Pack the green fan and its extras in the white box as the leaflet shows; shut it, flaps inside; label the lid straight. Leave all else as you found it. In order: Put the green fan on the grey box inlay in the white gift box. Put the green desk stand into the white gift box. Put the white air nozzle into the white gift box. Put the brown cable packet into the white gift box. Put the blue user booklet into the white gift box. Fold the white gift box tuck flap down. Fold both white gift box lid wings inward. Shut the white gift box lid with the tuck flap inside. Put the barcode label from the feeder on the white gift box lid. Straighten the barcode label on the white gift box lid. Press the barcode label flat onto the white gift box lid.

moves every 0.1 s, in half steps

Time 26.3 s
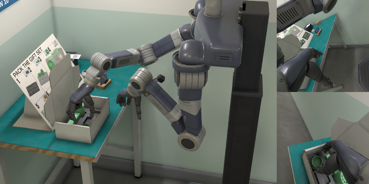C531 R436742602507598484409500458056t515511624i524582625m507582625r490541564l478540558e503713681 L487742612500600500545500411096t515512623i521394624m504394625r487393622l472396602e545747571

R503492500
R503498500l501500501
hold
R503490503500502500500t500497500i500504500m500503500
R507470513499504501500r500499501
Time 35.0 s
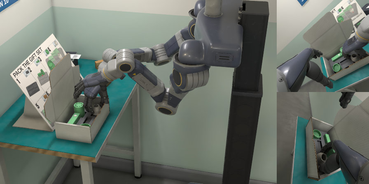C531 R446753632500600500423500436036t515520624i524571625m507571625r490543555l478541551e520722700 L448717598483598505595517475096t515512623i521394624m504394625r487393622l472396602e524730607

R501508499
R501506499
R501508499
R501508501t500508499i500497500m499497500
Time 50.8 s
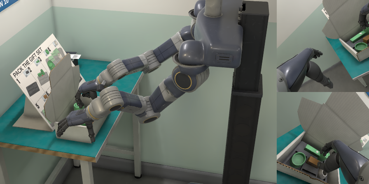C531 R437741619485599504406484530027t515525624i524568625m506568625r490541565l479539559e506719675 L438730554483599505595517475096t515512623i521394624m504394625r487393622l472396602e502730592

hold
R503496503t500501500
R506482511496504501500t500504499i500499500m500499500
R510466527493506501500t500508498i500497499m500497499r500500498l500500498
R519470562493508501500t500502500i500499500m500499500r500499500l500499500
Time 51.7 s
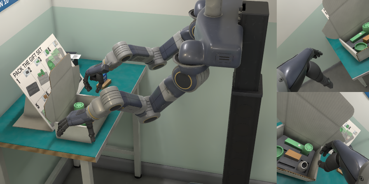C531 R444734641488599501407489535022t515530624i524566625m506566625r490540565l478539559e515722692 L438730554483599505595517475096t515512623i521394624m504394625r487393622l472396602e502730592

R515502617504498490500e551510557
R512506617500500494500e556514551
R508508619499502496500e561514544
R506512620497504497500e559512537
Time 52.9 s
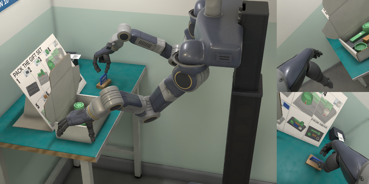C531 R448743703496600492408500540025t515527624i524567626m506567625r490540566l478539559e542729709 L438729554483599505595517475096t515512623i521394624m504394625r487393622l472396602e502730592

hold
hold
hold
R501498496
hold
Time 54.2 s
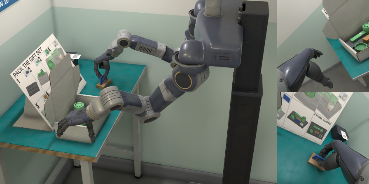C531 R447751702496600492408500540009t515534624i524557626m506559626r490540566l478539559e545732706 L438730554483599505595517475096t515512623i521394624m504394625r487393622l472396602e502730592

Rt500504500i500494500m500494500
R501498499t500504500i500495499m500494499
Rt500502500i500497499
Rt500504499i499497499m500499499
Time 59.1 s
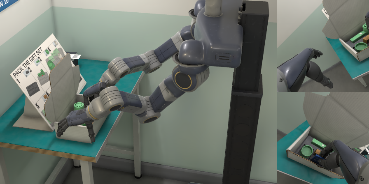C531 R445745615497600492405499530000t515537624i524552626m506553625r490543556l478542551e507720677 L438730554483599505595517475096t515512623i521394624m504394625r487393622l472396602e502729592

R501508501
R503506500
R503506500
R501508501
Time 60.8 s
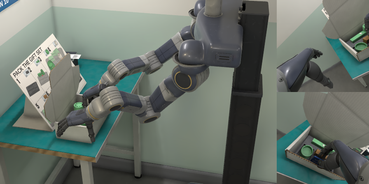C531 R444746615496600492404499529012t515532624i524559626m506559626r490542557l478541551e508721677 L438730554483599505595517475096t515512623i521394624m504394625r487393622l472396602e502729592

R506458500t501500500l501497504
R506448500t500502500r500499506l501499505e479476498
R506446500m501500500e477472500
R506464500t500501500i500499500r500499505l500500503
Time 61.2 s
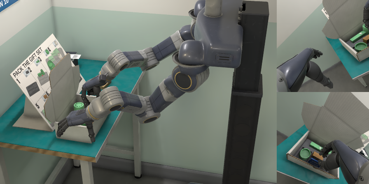C531 R444736615496600492404499529014t515533624i524561626m506561626r490541563l479539557e504716677 L438730554483599505595517475096t515512623i521394624m504394625r487393622l472396602e502730592

Rr500500502
Rr500500502l500500502
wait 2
Lr500502500
Li501500500m501500500r500520501l501508504
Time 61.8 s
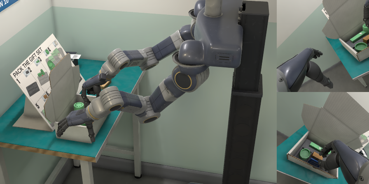C531 R445735615496600492404499529013t515533624i524560626m507561626r490541566l478539559e504715676 L438730554483599505595517475096t515512623i521394624m504394625r487394622l472396602e502730592

Li502500500r501552487l503537506
Li502500500m502500500r502562457l507561486
Lr502541447l506553460
Lr502514461l505526456
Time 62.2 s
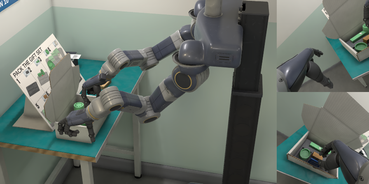C531 R445735615496600492404499529013t515533624i524560626m507561626r490541566l478539559e504715676 L438730554483599505595517475096t515512623i523394624m506394625r489460575l479461579e502730592

Lr501501488l501504474
Lr500500498l500500492
R501496501t500496500i500504500m500503500 L501496504t500496501i501507501m500504500r500500497l500500495
R501480501494508503500 L500484520501500501500t500488501i501515501m500512500
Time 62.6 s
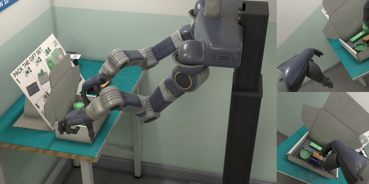C531 R445735615496600492405499530016t515531624i524562626m507562626r490541566l478539559e504715676 L438729554483598505595517475096t515510624i524399625m506396625r490460568l479461562e502730592

R501466510487518504500t500497500 L500466540504502501500i500514501m500512500
R500468537476528507500 L502446562506502503500t500487500i500511500m500512500
R495480566465538510500 L507432581507502504500t500488500i500511500m500512500
R495492589456540507500 L509428595501500504500t500487500i500511500m500512500e508472548
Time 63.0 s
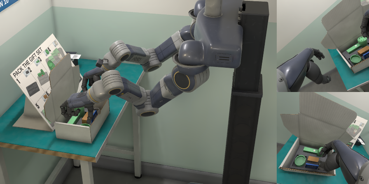C531 R443729622488596476413501549020t515529624i524564626m507564626r490541566l478539559e507719680 L438719567481598509595520475068t515495624i524414626m506411625r490460566l479461560e502726598

R497504599452538505500 L508428599491498503500t500487500i500511500m500512500e515472550
R498520600450538507500 L498428600487498501500t500488500i500512500m500512500e511468545
R498534595452538508500 L487430597487498501500t500490500i500512500m500512500e504462541
R499544579458538508500 L475432592490498499500t500491500i500506500m500511500
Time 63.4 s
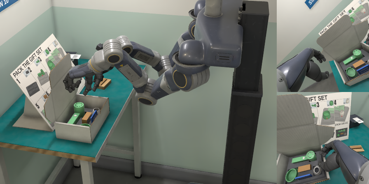C531 R442734645470578446432522570020t515529624i524564626m507564626r490541566l478539559e526733688 L436701591480598500595519474035t515479624i524431626m506428625r490460566l479461560e504719608

R500546559463538505500 L465432587494498500500t500492500i500505500m500505500
R498540530473530504500 L454432585500500500500t500497500m500504500
R499530507484520504500 L449434582i500501500m500501500
R500514497493510501500 L441440580506502500500t500497499i500503499m500504499r500500499l500499499
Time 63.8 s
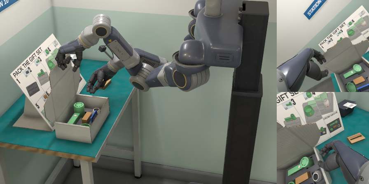C531 R441741650456567440446534577020t515529624i524564626m507564626r490541566l478539559e539741683 L425687610481598499595518475026t515475624i524434626m506433625r490460566l479461560e500705615

L441454577508502500500t500498500i500500499m500501500r500499500
L451498562508502500500t500497499i500502499m500502499l500500499
R503500497 L466542542508502500500t500500501i500499500m500499500r500500501l501500500e513516501
L483558520
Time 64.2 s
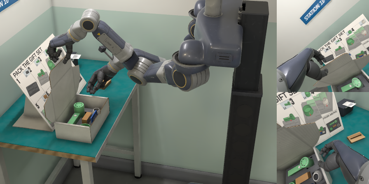C531 R440741650456567440446534577020t515529624i524564626m507564626r490541566l478539559e540741683 L416687622482598504595518474022t515472624i524435625m506435625r490459566l479461559e498700617

L497550503i500499501
R501498499 L503528497
hold
hold
hold
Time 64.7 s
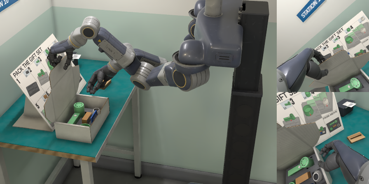C531 R440741650456567440446534577020t515529624i524564626m507564626r490541566l478539559e540741683 L415694623482598505595519474024t515473625i524434626m506434625r490460567l479461559e500705616

hold
hold
hold
R501500496
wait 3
Lt500493500i500506500m500504501
R501500499
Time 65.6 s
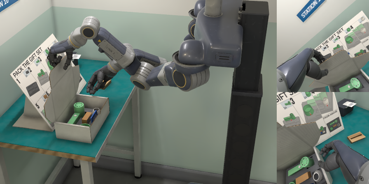C531 R440741650456567440446534577020t515529624i524564626m507564626r490541566l478539559e540741683 L415694623482598505595519474022t515471625i524435626m506434625r490460567l479461559e500705616

R501506499 L501500499t500493499i500506499m500505500
R503510500 Lt500494499i500506499m500506499
R503510500 Lt500495500i500505500m500506500
R501508499 L503500497501500501500i500504500m500505500
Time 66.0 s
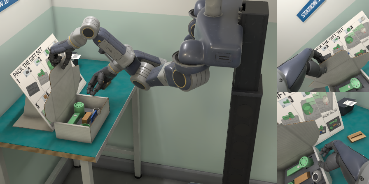C531 R441743650456567440446534577020t515529624i524564626m507564626r490541566l478539559e541742682 L415694623482598505595519474005t515463624i524443625m506442625r490460567l479461559e500705616

R501506499 L507500496504500516500t500496500i500504500m500505500
R501506499 L513500496508500528500t500495500i500505500m500505500
L517502494510500533500t500498500i500501500m500503500
L517504494508500534500t501488496i498504498m500504497r500500498l500500499
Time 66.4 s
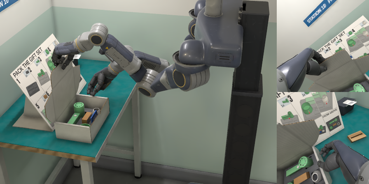C531 R441744650456566439446534577021t516528625i524564626m507564626r490541566l478539559e542742682 L416694623468594509591533476001t515461625i525446626m506446626r490460567l479461559e507714614

Rt498502500 L517506494508500534500t502478490i497509495m499509494r500500497l500500497
L517508494510500533500t503471486i496514494m499513492
Rt497503499 L518508493510500533500t503473487i497514494r500500497l500500497
L521508493510500535500i497515493m499514492r500500497
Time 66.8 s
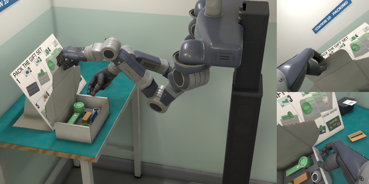C531 R441744650456566439446534577021t517528625i524564626m507564626r490541566l478539559e542742682 L420695622443581516578559479000t515458624i523445625m506445625r490460563l479461556e518729606

L523512492510500535500r500500497l501499498
Rt496503499 L523516492508500534500t504474488i497515494r500500497l501499498
Rt496503499 L521520490508498534500e563548427
Rt496503499 L521524490511498534500r500500497l500500498
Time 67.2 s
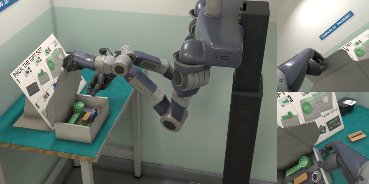C531 R441744650456566439446534577021t516529624i524564626m507564626r490541566l478539559e542742682 L425696621424562521559579484000t514458624i523445625m502445625r491460560l479460554e531741591

L520530489510498533500
Rt496503500 L518534490507500533500
L510528493503500520500t504475488i497516493m503515492r499499499l500499499
Rt495503500 L499518496500500506500
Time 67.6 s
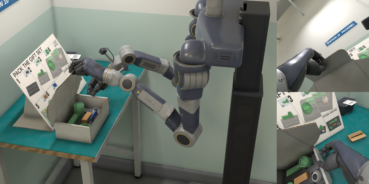C531 R441744650456566439446534577020t516529624i524564626m507564626r490541566l478539559e541742682 L429699620413542524541591489000t514457624i523445626m502445625r491460558l479460552e542746576

Rt495503499
Lt503477489r500499499l500499499
hold
L493516501t501488495i499508497m498508496
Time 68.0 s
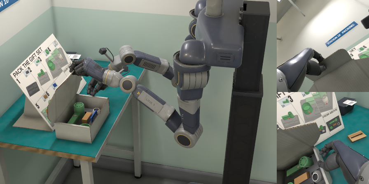C531 R441744650456566439446534577020t516529625i524564626m507564626r490541566l478539559e541742682 L429699619412541524539591489000t515457624i522445626m509445625r490459557l478458551e542746575

L493522501t499500500i500500501m500501500r500501501l500501501
Rt495503499 L493528501t500502500i500499500m500499500
L491530503t500504500i499498499m500499499
L494526500t500505500i499498499m500498499
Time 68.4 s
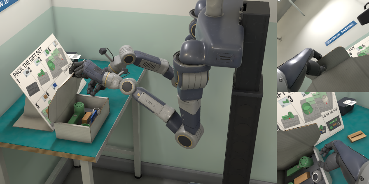C531 R441744650456566439446534577020t515529625i524564626m507564626r490541566l478539559e541742682 L428702619412541524539591489002t515458623i523441626m510441626r490460558l478459552e543747574

L497530500t500509501i499494499m500494499r500500502l501500501
L497536500t500514501i500489499m498490499r500500505l500500503
L497540500499500493500t500512501i501490498m498491498r500501505l500501503
Rt495503499 L499540499t500508500i501494498m497496498r500501505
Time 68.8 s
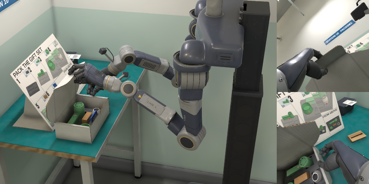C531 R441744650456566439446534577020t515529624i524564626m507564626r490541566l478539559e541742682 L429707619412542523540591489030t515471624i523426626m509426626r490460562l478459555e544747571

L500540497t500504500m496502497r500500505l500500502
Rt494504499 L500538497i501504499m496506498r500499505l500500502
L500536497i501508499m497511497
L497532497i500511499m498514497r500498504l500500502e504500487
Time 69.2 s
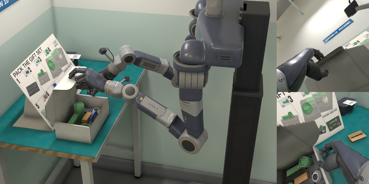C531 R441744650456566439446534577020t515529625i524564626m507564626r490541566l478539559e541742682 L430713619413542524541591489037t515475624i524423624m505424625r490460568l478460557e545747566

L497522497i500509500m499512498r500499500
L496506499i500507500m500511499r500500498
L493482499i500505500m500511499l501501502
Rt495504498 L493464499500498494500
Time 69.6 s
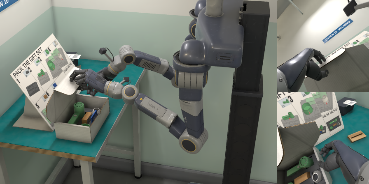C531 R440743650456566439446534577020t515529625i524564626m507564626r490541566l478539559e541742682 L429712619413543524541590488028t515475624i524432624m504432624r490459567l478460559e546747569

L493456499m500506499l501501501
L492456500499498496500i500499501
L493460501499500496500m501501500
L496472501499500496500m502496501
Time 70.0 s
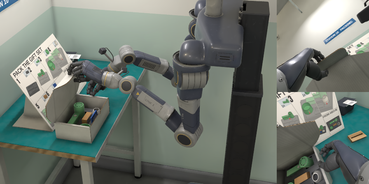C531 R440744650456566439446535577020t515529624i524564626m507564626r490541566l478539559e541742682 L428703619414546523545589488026t515475624i524432625m504437624r490460567l479461560e542746577

Lm502494501
Lm501495501
hold
Rt495504499
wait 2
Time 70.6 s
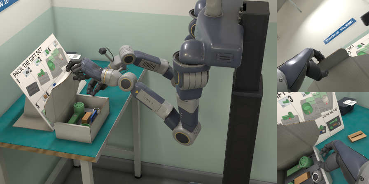C531 R440744650456566439446534577020t515529624i524564626m507564626r490541566l478539559e541742682 L427701619415547523545588488028t515475624i524432625m506432625r490460567l479461560e541746578

L500500500
hold
Rt495505500
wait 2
R505468525500486500500t495503499i500501500m500502500e491490525 L516492496
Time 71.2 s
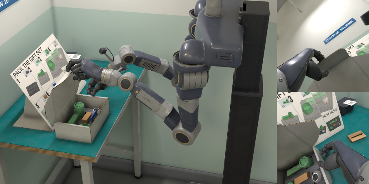C531 R440743650456566439446534577020t515529625i524564626m507564626r490541566l478539559e541742682 L427701620415547523545588488028t515475624i524432625m506432625r490460567l479461560e541746578

R512432552501472501500e483480548 L531484492
R522412557510460513500t501498500 L538480490
R529412547517454523500t504496500 L538480488
R505416540517458531500 L530482479500500494500
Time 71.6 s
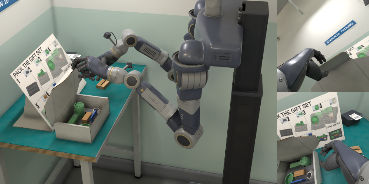C531 R445727661468567433424524561020t512530624i524565626m507566626r490541566l478539559e540738692 L434698618415547523545588488029t515475624i524432625m506432625r490460567l479461560e543747574

R471422537515464535500t503498500 L523488466501500487500
R439436538513470533500 L515492438502498476500
R422452532507474530500 L510496411502496462500
R431484501504480524500 L509502395503496452500
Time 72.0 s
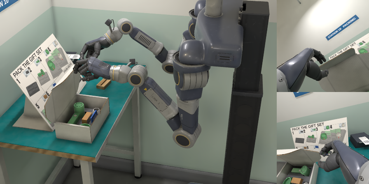C531 R433713669469565431409499541022t515528624i524565626m507566626r490541566l478539559e533731700 L438696605424562522561579490029t515475624i524432625m506432625r490460567l479461560e539746577

R451516473503486517500e486496494 L505510394505500448500e404454611
R473530459e496506487 L478530412503506446500i500499500
R488528465 L445544439500514449500
R496518476 L411528461499516456500
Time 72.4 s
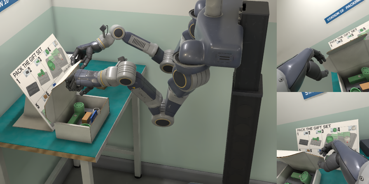C531 R426717663468564430407492535022t515528624i524565626m507566626r490541566l478539559e531731698 L434703586454585526586550488029t515475624i524431625m506432625r490460567l479461560e514734596

L391502475499512465500
L386492484499508467500
L391498489499506467500
L425530501499504470500e446448483
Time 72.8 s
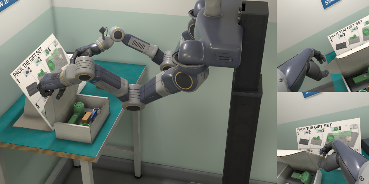C531 R425718662468564430407492535022t515528624i524565626m507566626r490541566l478539559e532732697 L410704582481594528595525480029t515475624i524431625m506432625r490460567l479461560e487715594

L462564512499502476500e489488494
L489566517500500486500
L501550513
L504528507
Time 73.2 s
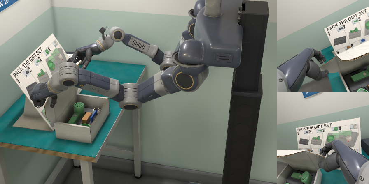C531 R425718662468564430407492535022t515528624i524565626m507566626r490541566l478539559e532732697 L405716585494596529597513478029t515475624i524431625m506432625r490460567l479461560e487715593

hold
L503500500500500500500
hold
hold
Le498480524
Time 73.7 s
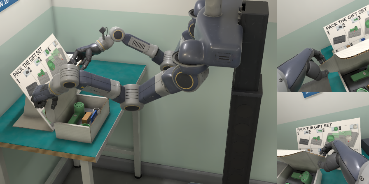C531 R425718662468564430407492535022t515528624i524565626m507566626r490541566l478539559e532732697 L405717585493596528597513479029t515475624i524431625m506432625r490460567l479461560e488716593

Le498458547
Le498448549
Le498444547
Le498440544
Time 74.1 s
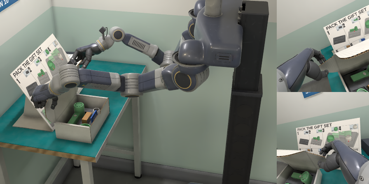C531 R425718662468564430407492535022t515528624i524565626m507566626r490541566l478539559e532732697 L405717585493596529597513479029t515475624i524431625m506432625r490460567l479461560e488706604

Le500436540
Le498430535
Le498428530
Le498426524
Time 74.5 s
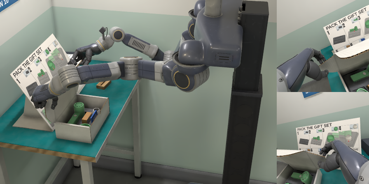C531 R425718662468564430407492535022t515528624i524565626m507566626r490541566l478539559e532732697 L405718585493596529597513479029t515475624i524431625m506432625r490460567l479461560e488691612

L501498499e498422518
Rt500504500i500494499m500495499 Lt500495500i500504500m500503500e500430511
R501498499500502500500t500505500i500493499m500494499 L501498499499498499500i500505500m500504500e501454507
R501500499500504500500t500505500m500494500e500502497 L501500499499494499500t500495500i500505500m500504500
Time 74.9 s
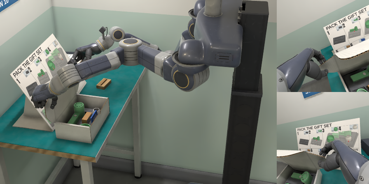C531 R425718662468564430407492536015t515531624i524561625m507562625r490541566l478539559e532732697 L405718585493596528597513479023t515472624i524434625m506434625r490460567l479461560e488676615

R500500497500504500500t500504500i500495500m500495500e501498496 Lt500495500i500505500m500504500e503502503
Rt500504500i500496500m500495500 Li500505500m500504500
Rt500504500i500496500m500495500 Lt500496500i500505500m500504500
Rt500504500i500495500m500495500 Lt500496500i499505500m500504500
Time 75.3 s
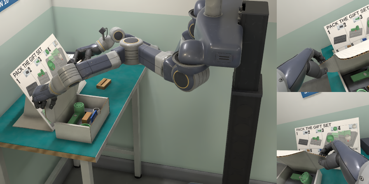C531 R425718661466564431408492538004t515536624i524555625m507556625r490541566l478539559e532732697 L405718585493596528597512481013t515467624i524440625m506439625r490460567l479461560e489676616

Rt500505500i500496500m500495500 Lt500495500i499505500m500504500
R503498497501504501500t500503500i500496500 L504498499501498501500t500495500i500506500m500504500
R511498492503520503500t500506498i499498499m499497498r500500499 L510498499501482507500t500495500i500506500m500504500
R521498487507538504500t501513495i498496498m499495497r500500497l501500498 L518498499500466511500t500495500i500501500m500504501
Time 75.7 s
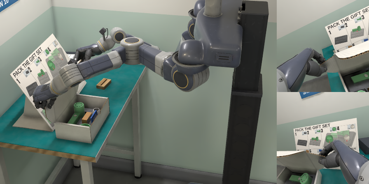C531 R426718661461564434410491544000t515538625i524552626m507553626r490541566l478539559e533734695 L406718585489595528598515487002t515461625i524446626m506444625r490460567l479461560e491677618

R526498486508548506500t502518492i498494496m499493495 L524498499501462513500t500498500m500504500
R524498485508550506500t503516494m499491495r500500497l501500497 L524500499501460510500t500495499i499504499m500502499r500500499
R520496480501544499500t503516494i499492497m499489494r500500497 L523500503501456499500t501489496i499508498m500505497r500500497l500500498e556492534
R517496477494538491500t503515495i498493498m499488494l501500498 L521500507504456487500t502483493i498510496m499508495
